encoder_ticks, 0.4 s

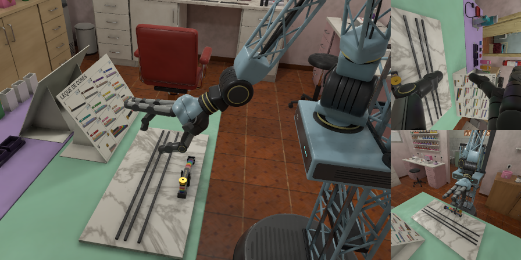R joints -66 20 -41 141 16 -23 20, 623 221 246, 76 10 -64, 65 -14 75, 59, tips 0 -42 176, 30 123 158, 0 41 178, -30 117 164. Torso joints 516. Camera 421 944 778, 10 -82 -56, -99 -15 5
1299,2271,1585,3647,2234,1782,2278,59,0,-42,176,30,123,158,0,41,178,-30,117,164,516

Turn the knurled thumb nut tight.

done
